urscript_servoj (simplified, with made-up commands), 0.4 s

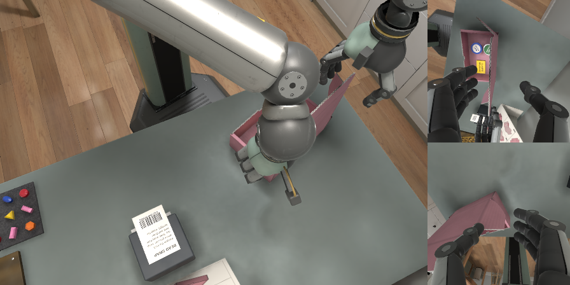R joints 111 13 -133 66 -57 46 -109, 639 -126 234, -13 19 -97, -26 -95 -15, 50, tips 0 -35 145, 23 33 146, 0 33 147, -23 33 146. L joints 118 5 -123 68 -72 37 -22, 630 68 319, 0 -1 -100, 99 14 -1, 72, tips 0 45 145, 23 -44 147, 0 -44 147, -23 -44 147. Torso joints 800. Base. Camera 769 -356 835, -34 24 -91, 58 81 0
right: servoj([1.9325, 0.2290, -2.3144, 1.1461, -0.9902, 0.7987, -1.8993])
right: rq_move(154)
right: set_thumb([0.000, -0.035, 0.145])
right: set_index([0.023, 0.033, 0.146])
right: set_middle([0.000, 0.033, 0.147])
right: set_ring([-0.023, 0.033, 0.146])
left: servoj([2.0590, 0.0931, -2.1485, 1.1831, -1.2607, 0.6503, -0.3826])
left: rq_move(110)
left: set_thumb([0.000, 0.045, 0.145])
left: set_index([0.023, -0.044, 0.147])
left: set_middle([0.000, -0.044, 0.147])
left: set_ring([-0.023, -0.044, 0.147])
set_torso([0.800])
set_base([0.000, 0.000, 0.0000])

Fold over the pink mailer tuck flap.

right: servoj([1.9355, 0.2332, -2.3105, 1.1558, -0.9912, 0.7932, -1.8960])
right: set_thumb([0.000, -0.034, 0.145])
right: set_ring([-0.023, 0.034, 0.146])
left: servoj([2.0221, -0.0175, -2.2626, 0.9308, -1.2662, 0.7695, -0.5224])
left: rq_move(109)
left: set_thumb([0.000, 0.046, 0.145])
left: set_ring([-0.023, -0.043, 0.147])
set_base([0.000, 0.000, 0.0002])
